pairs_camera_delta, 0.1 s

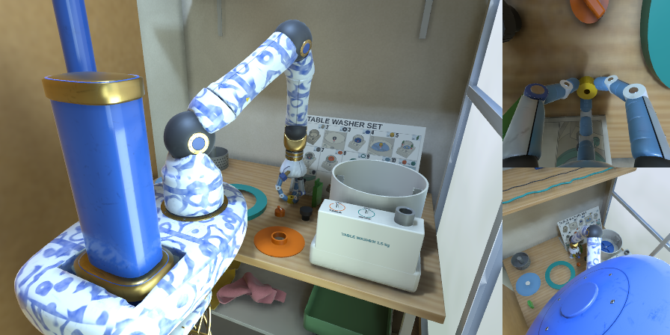R 144 105 1149, 0 92 40, -52 -34 78, 22, tips 0 -19 146, 18 10 146, -16 9 146. Base. Camera 569, 0 -92 -39

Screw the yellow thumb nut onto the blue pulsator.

position x=+1 y=-11 z=-5 rotation rx=+0.3 ry=+0.1 rz=-0.2 grip=-15 thumb thumb_x=+0 thumb_y=+11 thumb_z=-5 index index_x=-16 index_y=-9 index_z=-8 middle middle_x=+16 middle_y=-9 middle_z=-9 | base forward=+0 left=+0 turn_left=+0.0
